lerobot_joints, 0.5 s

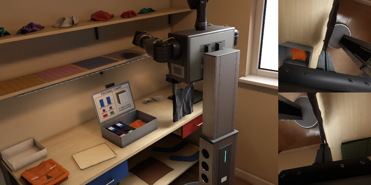R joints 95 21 -118 140 -69 -17 101, 329 -183 1061, 0 0 -100, 97 23 0, 2. L joints 94 -9 -112 130 -70 -12 149, 280 24 1061, 0 0 -100, -97 -23 0, 2. Torso joints 933. Base. Camera -1105 1080 1746, 81 -45 -36, -51 -86 -7
{"right_j1.pos": 94.6, "right_j2.pos": 21.4, "right_j3.pos": -118.1, "right_j4.pos": 139.5, "right_j5.pos": -69.1, "right_j6.pos": -16.6, "right_j7.pos": 100.8, "right_grip.pos": 2, "left_j1.pos": 93.7, "left_j2.pos": -8.8, "left_j3.pos": -112.5, "left_j4.pos": 130.4, "left_j5.pos": -69.5, "left_j6.pos": -11.7, "left_j7.pos": 149.4, "left_grip.pos": 2, "t1.pos": 933.1, "forward.pos": 0.0, "left.pos": 0.0, "turn_left.pos": 0.0}

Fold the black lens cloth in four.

{"right_j1.pos": 94.6, "right_j2.pos": 21.4, "right_j3.pos": -118.1, "right_j4.pos": 139.5, "right_j5.pos": -69.1, "right_j6.pos": -16.6, "right_j7.pos": 100.8, "right_grip.pos": 4, "left_j1.pos": 93.7, "left_j2.pos": -8.9, "left_j3.pos": -112.5, "left_j4.pos": 130.4, "left_j5.pos": -69.6, "left_j6.pos": -11.7, "left_j7.pos": 149.5, "left_grip.pos": 0, "t1.pos": 933.1, "forward.pos": 0.0, "left.pos": 0.0, "turn_left.pos": 0.0}
